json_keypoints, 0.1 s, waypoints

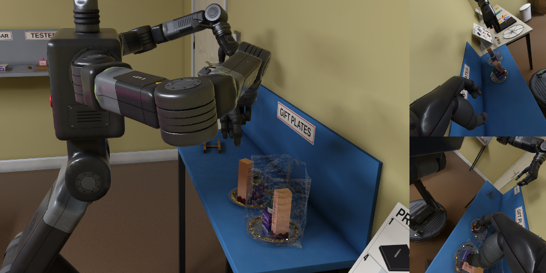R 333 -197 284, 2 -10 -99, 0 100 -10, 60, tips 14 9 125, 24 85 126, 6 85 125, -10 41 66, -21 39 59. L 454 281 342, 0 0 -100, -34 94 0, 41, tips 15 -19 124, 24 -75 126, 6 -75 125, -10 -41 66, -22 -39 59. Base. Camera 33 -1186 648, 21 92 -33, 98 -22 1
{"right": {"points": [330.6, -185.0, 403.0, 333.0, -236.8, 287.6, 333.3, -157.0, 279.7], "thumb": [14.5, 9.4, 124.7], "index": [24.2, 84.5, 125.7], "middle": [6.2, 84.6, 125.4], "ring": [-10.0, 40.6, 65.7], "little": [-21.1, 39.2, 59.3]}, "left": {"points": [453.5, 281.8, 462.2, 443.1, 310.1, 342.1, 463.9, 252.6, 342.3], "thumb": [15.3, -19.1, 124.4], "index": [23.6, -75.4, 125.8], "middle": [6.2, -75.4, 125.0], "ring": [-9.9, -40.6, 65.8], "little": [-21.6, -38.8, 59.5]}, "base": [0.0, 0.0, 0.000]}

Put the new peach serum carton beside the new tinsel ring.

{"right": {"points": [302.6, -177.8, 413.2, 302.3, -232.4, 297.4, 302.5, -143.4, 289.9], "thumb": [14.5, 4.4, 124.7], "index": [24.2, 88.6, 125.7], "middle": [6.2, 89.2, 125.4], "ring": [-10.0, 40.7, 65.0], "little": [-21.1, 39.2, 59.0]}, "left": {"points": [452.3, 281.8, 461.7, 443.2, 311.1, 341.6, 464.4, 252.4, 341.9], "thumb": [15.4, -18.9, 124.4], "index": [23.6, -75.3, 125.8], "ring": [-10.0, -40.6, 65.8], "little": [-21.4, -38.7, 59.5]}, "base": [0.0, 0.2, 0.000]}
